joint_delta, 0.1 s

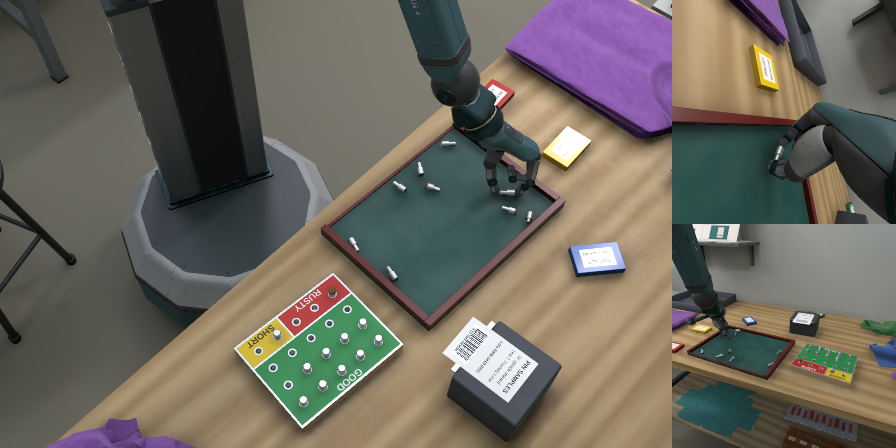R joints -40 82 75 -18 -28, 553 409 23, 28 -14 -95, 47 88 1, 14, tips 15 25 124, 15 65 125, 7 43 72. Torso joints 840. Camera 1164 -145 1133, -50 19 -84, 38 93 -1

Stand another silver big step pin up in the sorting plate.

R492505526428367498t500501500i500499500m500500500
